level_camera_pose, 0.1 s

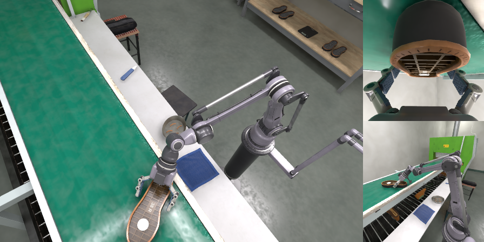R -30 817 174, -27 72 -64, 92 0 -39, 106. Camera 1115, 7 84 53, 100 -9 0
R493704294473572436592500461106

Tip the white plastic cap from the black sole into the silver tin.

R492704293473572436592500461106
